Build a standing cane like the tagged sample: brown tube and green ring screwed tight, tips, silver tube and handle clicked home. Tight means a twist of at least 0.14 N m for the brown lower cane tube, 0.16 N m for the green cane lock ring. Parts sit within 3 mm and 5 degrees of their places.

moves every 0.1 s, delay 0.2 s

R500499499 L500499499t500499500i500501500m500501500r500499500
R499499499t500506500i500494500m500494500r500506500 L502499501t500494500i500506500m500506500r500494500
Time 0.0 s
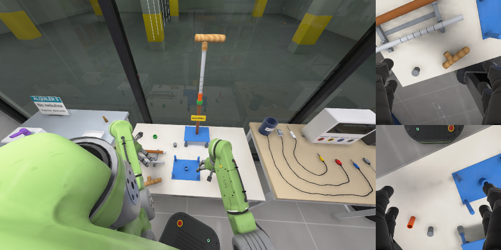C549 R530671311500600500409500542126t518426647i518574647m482574647r482426647e545624237 L427665331500600500591500458126t518574647i518426647m482426647r482574647e457623263

R498498500500499500500t500512500i500489500m500489500r500511500 L505498505t500488500i500512500m500512500r500488500
R496497501t500511500i500489500m500489500r500511500 L508498509500501500500t500489500i500512500m500512500r500488500
R495496502500499500500t500509499i500489499m500489499r500511499 L510498512t500491500i500511500m500511500r500489500
R494496502500498500500t500506500i500489500m500489500r500511500 L513498515500501500500t500494500i500511500m500511500r500489500e498501510
R493495502t500505500i500489500m500489500r500511500 L515497517501502500500t500495500i500511500m500511500r500489500e498501513
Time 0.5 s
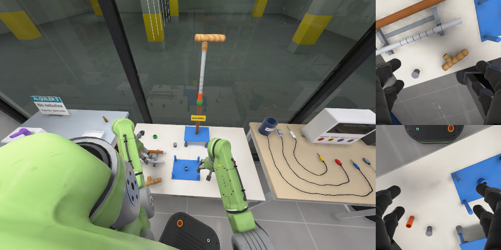C549 R528670312500600500409500541107t518439647i518561647m482561647r482439647e544623238 L429665335500600499590500457106t518561647i518440647m482440647r482560647e456622266

R492494503501498500500t500506500i500488500m500488500r500512500 L516497519t500495500i500511500m500511500r500489500e498499514
R491493504501498500500t500507500i500489500m500489500r500511500 L517497521500502500500t500493500i500511500m500511500r500489500e498497516
R490494504500498500500t500508500i500489500m500489500r500511500 L518497522500502500500t500492500i500511500m500511500r500489500e499497518
R489493504500497500500t500508500i500488500m500488500r500512500 L518496522501502500500t500492500i500511500m500511500r500489500e500497518
R489492505500497500500t500508500i500490500m500490500r500510500 L518496521501502499500t500491500i500510500m500510500r500490500e500498518
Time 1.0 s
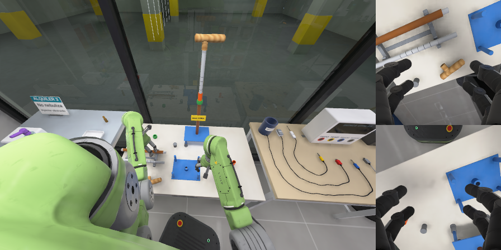C549 R524667314500600500407500537080t518449647i518544647m482544647r482456647e543622241 L437664345499600499589500454080t518551647i518456647m482456647r482544647e455621273

R488492504500497501500t500509500i500495500m500495500r500505500 L517497521t500491500i500505500m500505500r500495500e501498519
R489493504500497501500t500509500i500496500m500496500r500504500 L517497521501502500500t500491500i500504500m500504500r500496500e501497520
R490494504t500510500i500498500m500498500r500502500 L518497521501502500500t500491500
R491494504500498500500t500510498i500481496m500481496r500519496 L518497521500502500500t500490498i500519496m500519496r500481496
R492494503500498500500t500502500i500499500m500499500r500501500 L517496521t500498500i500501500m500501500r500499500
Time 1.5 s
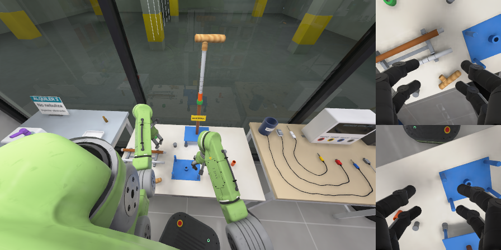C549 R518664316500600500405500533057t518462647i518535647m482535647r482465647e540619245 L446663357500600500587500451057t518538647i518465647m482465647r482535647e456620283

R494494502t500501500 L516496520501502500500t500499500i500498500m500498500r500502500
R495496501500499500500t500499501 L515497517
R495497501500498500500 L513497514
R496497501 L511498511500501500500
R497497500 L508497509
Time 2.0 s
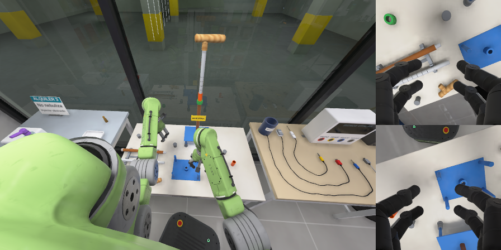C549 R514662318500600500404500529051t518466647i518533647m482533647r482467647e538618247 L455661368500600500586500449051t518534647i518467646m482467646r482533646e457617292

R498497500 L506498506
R498498500501499500500 L504499503
L502499500
hold
hold
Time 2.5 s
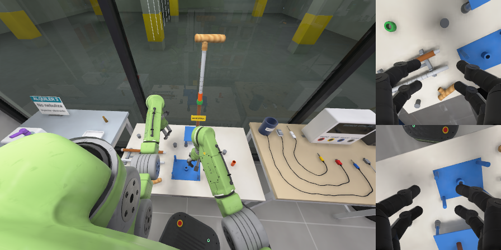C549 R513661319500600500404500528051t518466647i518533647m482533647r482467647e538617248 L457661370500600499586500449051t518534647i518466646m482466646r482534646e458616295

hold
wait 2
R501499498 L501498498
hold
hold
R501499498
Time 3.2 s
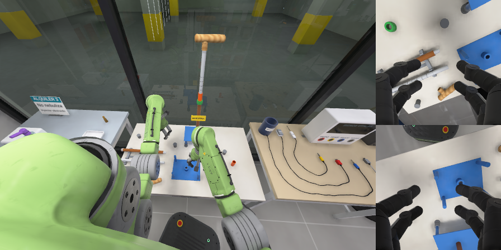C549 R513661319500600500404500528051t518466647i518533647m482533647r482467647e538617248 L457661370500600500586500449051t518534647i518466646m482466646r482534646e458616295

hold
B501500501
B506502510
B516506526
B526511544
B535515557
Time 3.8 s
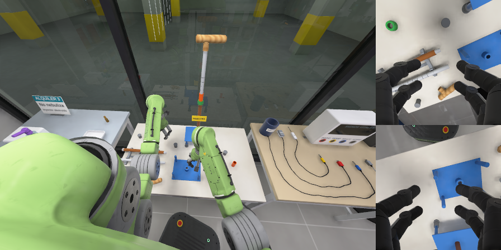C549 R513661320500600501404500528051t518466647i518533647m482533647r482466647e538617248 L457660371499600500586501449051t518534647i518466646m482466646r482534646e459616297

B540517566
B543518571
B542518571
B538517564
B531513552
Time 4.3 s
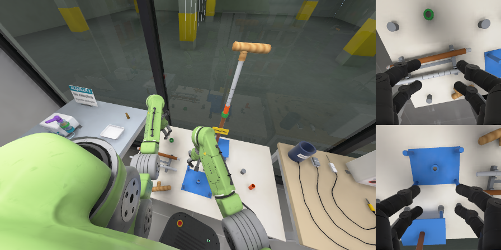C549 R513661318500600500404500528051t518466647i518533647m482533647r482466647e538617243 L456661370500600499586500449051t518534647i518466646m482466646r482534646e459615293

B522509538
B511505520
L502497496501501500500
hold
L501498497
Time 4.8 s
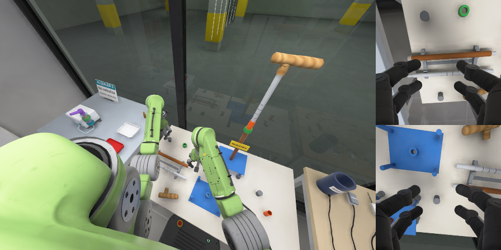C549 R514661317500600500404500528052t518466647i518533647m482533647r482466647e538617246 L457661369500600500585500448051t518534647i518466646m482466646r482534646e458616293

hold
hold
hold
hold
hold
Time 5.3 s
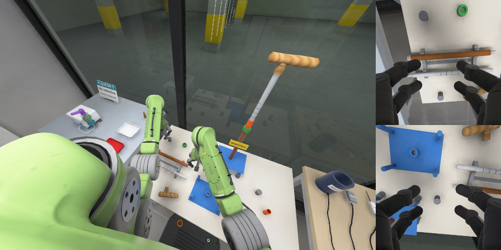C549 R513661319500600500404500528052t518466647i518533647m482533647r482466647e538617248 L457661370500600500585500448051t518534647i518466646m482466646r482534646e458616295

hold
hold
hold
R500504500e500504501 L500504500e500504501
R500510500e500510501 L500510500e500511501
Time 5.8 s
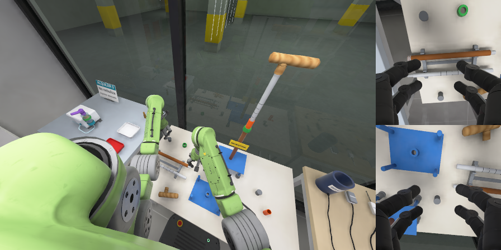C549 R513661319500600500404500528052t518466647i518533647m482534647r482466647e538617248 L457661370500600500585500448051t518534647i518466646m482466646r482534646e458616295

R501517499e500518501 L500517499e500518501
R501522498e500523500 L501522498e500522500
R501528498e500527500 L501527498e500526500
R500527498e500526500 L501526498e500526500
R500524499e500524501 L500524499e500524501
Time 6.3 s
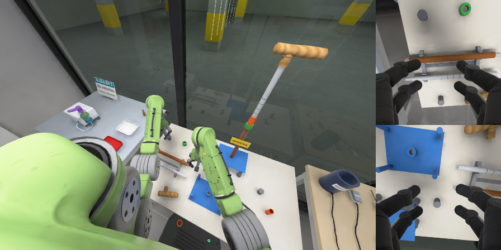C549 R513662318500600500404500528052t518466647i518533647m482534647r482466647e538618247 L457662370500600500585500448051t518534647i518466646m482466646r482534646e458616295

R500522499e500522501 L500522499e500523501
R501521499e500522501 L500521499e500522501
R501522499e500523501 L500521499e500522500
R501522499e500523501 L500522498e500523500
R500522499e500522501 L501522498e500523500
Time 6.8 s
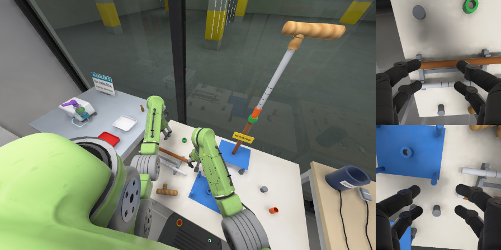C549 R513663319500600500404500528052t518466647i518533647m482534647r482466647e538618247 L457662370500600500585500448051t518534647i518466646m482466646r482534646e458617295

R500521499e500521501 L501521499e500522501
R500520499e500521501 L501520499e500521501
R501518499e500520501 L500517499e500520501
R501512499e500516501 L500512499e500517501
hold
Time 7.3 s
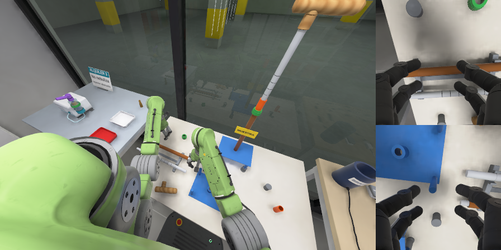C549 R513662319500600500404500528052t518466647i518533647m482533647r482466647e538617248 L457662370500600500585500448051t518534647i518466646m482466646r482534646e458616295

R500500498
hold
L501500498
hold
R501499501500499500500 L501500500
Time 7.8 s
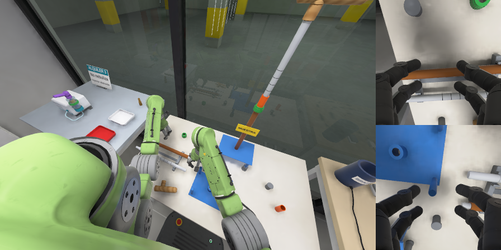C549 R513662319500600500404500528052t518466647i518533647m482534647r482466647e538618248 L457661370500600500585500448051t518534647i518466646m482466646r482534646e458616295

R503494509500494500500 L501503508500497500500
R506489519500487500500 L501507518500494500500
R509487533500478500500 L502511531500490500500
R512491543500471500500 L503515539500488500500
R514503547500468500500 L503515540501488500500
R514516546500469500500 L502514537501489500500
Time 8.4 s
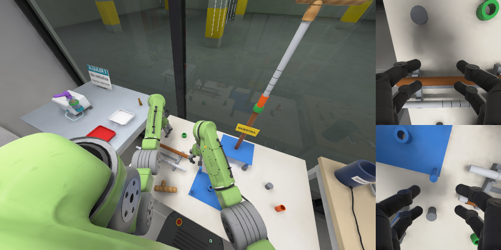C549 R516658329500600500400500506052t518466647i518533647m482534647r482466647e537611259 L457665380500600499590499457051t518534647i518466646m482466646r482534646e458614306

R512525540501472501500 L501510528502491500500
R510528533502477501500 L501505518502493500500
R507525522502483500500 L501502507
R505518514502489500500
R503510506
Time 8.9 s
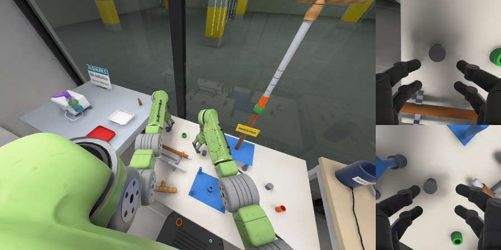C549 R522669350500600499410500456052t518466647i518534647m482534647r482466647e537608275 L458671394500600500596500472051t518534647i518466646m482466646r482534646e458610317

hold
R500500499501500500500 L500499499
hold
R500501499t500503500i500497500m500497500r500503500 L500500499t500497500i500503500m500503500r500497500
R501508499500500500500t500505499i500493499m500493499r500507499 L500507500t500496499i500506499m500506499r500494499
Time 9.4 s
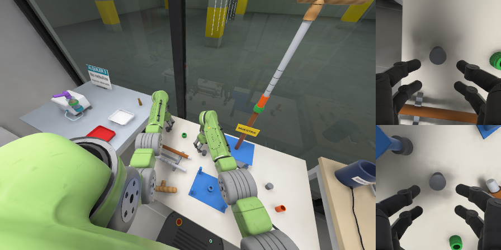C549 R523671353500600500412500452052t518466647i518534647m482534647r482466647e537608276 L458671395500600500596500472051t518534647i518466646m482466646r482534646e458610317

R501516499t500518495i500474492m500474492r500526492 L500515500t500482495i500525493m500525493r500475493
R501522499t500502500i500497500m500497500r500503500e500504501 L500522500t500497500i500503500m500503500r500497500e500510503
R501523499t500498501i500504501m500504501r500496501e500506503 L500523499t500486497i500518495m500518495r500482495e500507502
R501520498e500504502 L500520499t500507502i500489503m500489503r500511503e500508502
R501514499 L500514498
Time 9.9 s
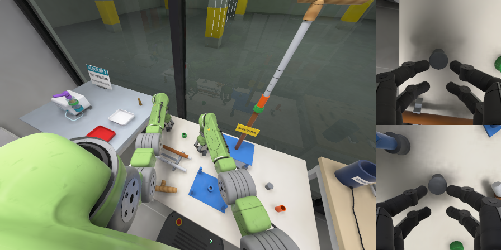C549 R523678353500600500412500452028t518476645i518520644m482520644r482480644e537610277 L458678395500600500596500472028t518523645i518480644m482480644r482520644e458612318

R500508498 L501510497t500508502i500488503
L501503499t500504501i500494501
Lt500501501i500499501m500498501r500502501
Li500501500
Lt500499500
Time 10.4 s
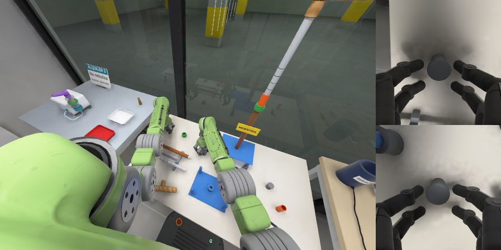C549 R523682353500600500412500452042t518471646i518529646m482529646r482471646e537610277 L458683395500600500596500472044t518530647i518470646m482471646r482529646e458613317

hold
Rt500505500i500495500m500495500r500505500 Lt500494500i500506500m500506500r500494500
Rt500511500i500489500m500489500r500511500 Lt500489500i500511500m500511500r500489500
Rt500511500i500489500m500489500r500511500 Lt500494500i500505500m500506500r500494500
Rt500509497i500486496m500486496r500514496 Lt500489496i500516495m500517495r500483495
Rt500523489i500467484m500467484r500533484 Lt500498500i500502500m500503500r500497500
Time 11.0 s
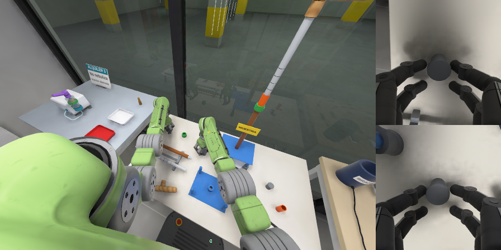C549 R523682353500600500412500452025t518480646i518521646m482521646r482479646e537610277 L458683395500600500596500472026t518521647i518478647m482478647r482522647e458613318

Rt500535479i500453467m500455468r500545468 Lt500494499i500508498m500508498r500492498
Rt500537477i500451464m500460469r500540469 Lt500480491i500528487m500524488r500476488
Rt500536478i500453466m500466475r500534475 Lt500466480i500545470m500542471r500458471
R501494499t500532481i500456470m500469478r500531478 L500492499i500544470
R501485499t500528484i500459474m500472482r500528482 L500481499t500471485i500540476m500527483r500473483
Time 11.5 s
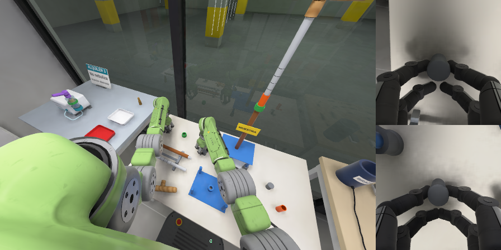C549 R523682353500600500412500452014t519486644i518515644m482505640r482495640e537610277 L458683395500600500596500472017t518516645i518483645m482495641r482505641e458613318

R500475499t500525487i500463478m500475485r500525485 L503469497t500474487i500536480m500524486r500476486
R500468498t500522489i500466481m500478487r500522487 L507462493500501500500t500477489i500533482m500522488r500478488
R500462499t500520491i500468484m500480489r500520489 L515458487500504500500t500480491i500530485m500519490r500481490
R500458499t499519492i500471486m500483491r500517491 L524459480499506500500t500483492i500526488m500515492r500485492
R500456499t499518492i500474487m500485492r500515492 L530461476499507500500t500486495i500521492m500511495r500489495
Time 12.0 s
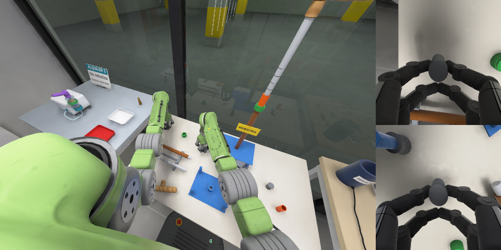C549 R523670353500600500412500452014t519485645i518515645m482505641r482495641e537606276 L461668393500600501595500470014t518514645i518485644m482495642r482505642e459610315

R501459498t499516493i500477489m500488494r500512494 L531463475499507500500t500489496i500517494m500507497r500493497e512493486
R501466499t500513495i500481493m500492497r500508497e500487503 L527469478499506500500t500491497i500514495m500504499r500496499e511492488
R500475499t500511496i500484494m500495498r500505498e500489505 L520477484499504500500t500493498i500510497m500500501r500501500e506494496
R500486499t500509497i500486495m500497499r500503499 L512487490499503500500t500495498i500507498m500497501r500503501
R500493499t500507497i500489496m500499500r500501500 L505494495t500496499i500505499m500495502r500505502
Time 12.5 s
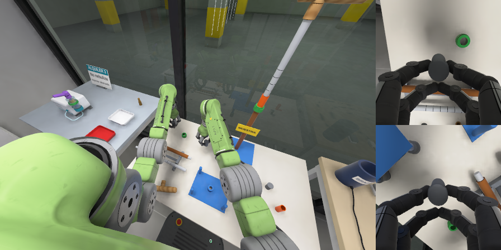C549 R523653353500600500412500452017t518484646i518516646m482506642r482494642e537600277 L474653383500600500592500460017t518517646i518484646m482494643r482506643e464608308

Rt500506498i500493497m500503501r500497501 Lt500497499i500503499m500494502r500505502
Rt500504499i500495499m500505502r500495502 Lt500498499i500503499m500494502r500505502
Rt500503499i500496499m500506502r500494502 Li500502499m500495501r500505501
Rt500505498i500494498m500503501r500497501 Lt500498499i500502499m500496501r500504501 B497500502
Rt500506498i500492497m500499500r500501500 Lt500496499i500505499m500500499r500501500 B487502507
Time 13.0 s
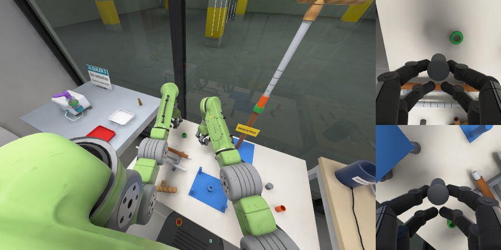C549 R523652353500600500412500452020t518482646i518518646m482511644r482489644e537599277 L475652382500600500591500459021t518518646i518481646m482486645r482514645e465607307

Rt500508497i500489496m500496498r500504498 Lt500493498i500511497m500507498r500494498 B472503514
Rt500510496i500485494m500492497r500508497 Lt500488495i500518493m500514494r500486494 B457505521
Rm500494497r500506497 Lt500485494i500522491m500516493r500483493 B446505526
Rt500511496i500484494m500495498r500505498 Lt500488495i500517493m500508496r500491496 B439506530
Ri500485495m500497499r500503499 Lt500491497i500513495m500501500r500499500 B437506531
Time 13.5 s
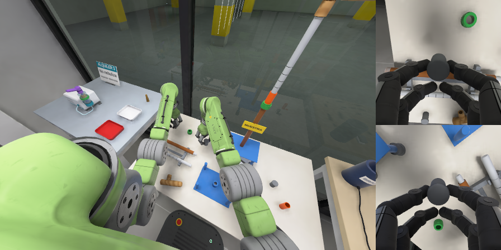C549 R522651352500600500412500452019t518483646i518518646m482507642r482493642e536598275 L474652380500600500591500459018t518517646i518482646m482494642r482506642e464607305

Lt500494498i500509497m500498501r500502501 B439506530
Rt500509497i500487496m500498500r500502500 Lt500496499i499506498m500496502r500505502 B447505526
Rt500508498i500488496m500499500r500501500 Lt500497499i499504499m500495502r500506502 B458504522
Rt500507498i500490497m500501501r500499501 Lt500497499i499503499m500494502r500506502 B471503515
Rt500505499i500493498m500504502r500496502 Lt500498499i499502499m500495502r500505502 B486502508
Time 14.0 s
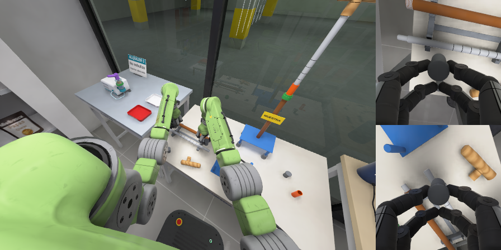C549 R523651354500600500412500452019t518483646i518518646m482507643r482493643e538599279 L476651382500600500591500459019t518517647i518482646m482491644r482510644e466607309

Rt500504499i500495499m500505502r500495502 Lt500497499i499504499m500498501r500502501
Rt500503499i500496499m500506502r500494502 Lt500495498i499509497m500503499r500497499
Rt500503499i500496499r500495501 Lt500491496i499514495m500508496r500491496
Rt500502499i500496499m500504501 Lt500491497i499514495
Ri500497499r500497501 Lt500491497i499514495m500506498
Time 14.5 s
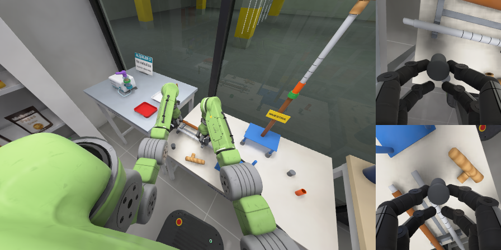C549 R523652353500600500412500452021t518482647i518519647m482513645r482487645e537598277 L475652381500600499591500459020t518517646i518482646m482490644r482511644e465607306

Lt500490497i499515495m500504499r500496499
Rt500504499i500494498m500499500r500501500 Lt500491497i499514496m500503500r500498500
Rt500508497i500489496m500493497r500507497 Lt500492497i499511496m500500501r500500501
Rt500509497i500487496m500492497r500509497 Lt500494498i499508497m500497501r500502501
Rt500508497i500488496m500494498r500506498 L501499499t500496499i499506498m500496502r500504502
